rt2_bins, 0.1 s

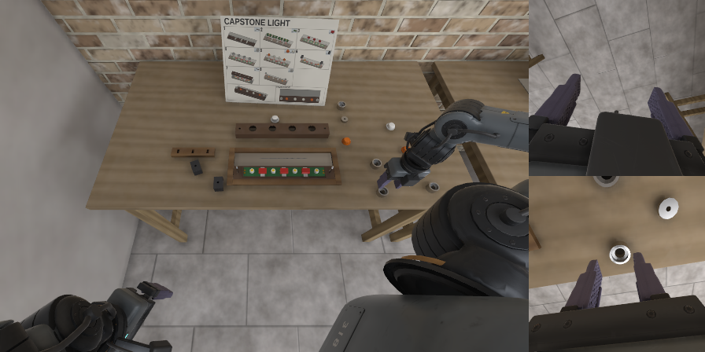R 75 -537 912, 0 -1 -100, -79 -62 0, 44. L 339 121 1077, 0 0 -100, 20 -98 0, 94. Base. Head -52 63. Camera 199 -50 1568, 28 -36 -89, -79 -62 0

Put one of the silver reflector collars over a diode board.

0 127 128 128 128 128 128 136 128 128 128 128 128 128 0 128 128 128 128 128
